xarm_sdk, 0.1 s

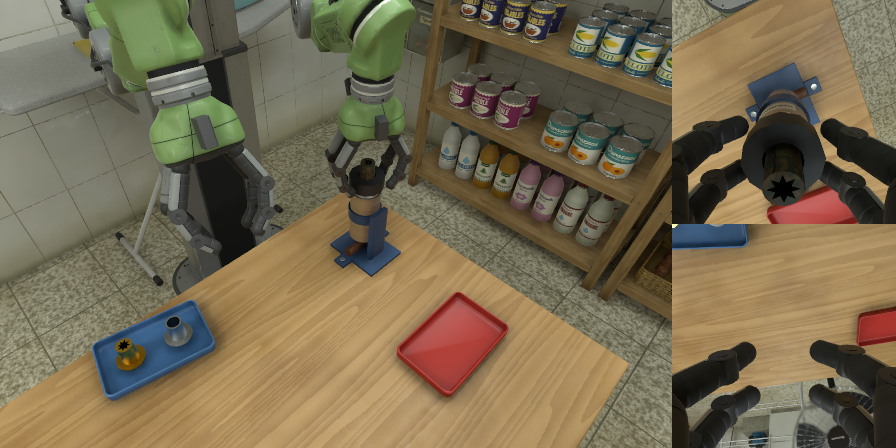R 588 -258 250, 42 -4 -91, 11 99 1, 38, tips 18 -27 146, 18 27 146, -18 27 146, -18 -27 146. L 538 3 163, 0 1 -100, 37 93 1, 51, tips 18 34 147, 18 -34 147, -18 -34 147, -18 34 147. Base. Camera 953 -398 625, -55 45 -70, 63 78 0
right.set_servo_cartesian([587.7, -258.4, 249.8, 179.6, 25.2, 173.3])
right.set_gripper_position(254)
right.move_thumb(18.4, -27.1, 146.3)
right.move_index(18.4, 26.6, 146.3)
right.move_middle(-18.4, 26.6, 146.3)
right.move_ring(-18.4, -26.6, 146.3)
left.set_servo_cartesian([537.7, 3.1, 162.8, 179.6, 0.1, 158.6])
left.set_gripper_position(345)
left.move_thumb(18.1, 33.6, 146.5)
left.move_index(18.4, -33.6, 146.7)
left.move_middle(-18.4, -33.7, 146.6)
left.move_ring(-18.4, 33.5, 146.7)
base.move(0.0, 0.0, 0.0)

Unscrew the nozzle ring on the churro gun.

right.set_servo_cartesian([587.7, -258.7, 250.1, 179.7, 25.2, 173.3])
right.set_gripper_position(256)
right.move_thumb(18.4, -27.4, 146.4)
right.move_index(18.4, 27.0, 146.4)
right.move_middle(-18.4, 27.0, 146.4)
right.move_ring(-18.4, -27.0, 146.4)
left.set_servo_cartesian([538.0, 2.8, 163.1, 179.6, 0.0, 130.6])
left.move_thumb(18.0, 33.6, 146.5)
left.move_index(18.4, -34.0, 146.0)
left.move_middle(-18.4, -33.7, 145.9)
left.move_ring(-18.4, 34.2, 145.9)
base.move(-0.1, -0.1, 0.0)
